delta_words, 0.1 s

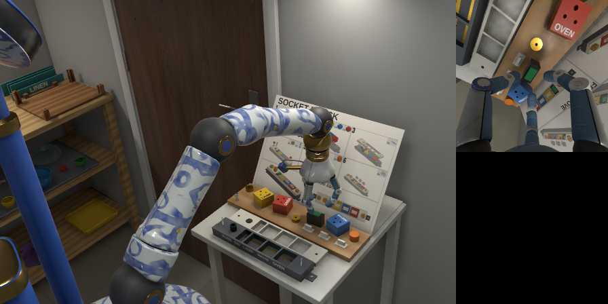R 163 846 1078, -1 100 0, 60 1 80, 45, tips 0 -31 147, 27 15 147, -27 15 147. Base. Camera 934, -5 52 85, 100 10 0

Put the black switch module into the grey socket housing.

R right 1 down 12 away 2 tipaway 0 open 1t500500500i501500500m499500500 B500500500
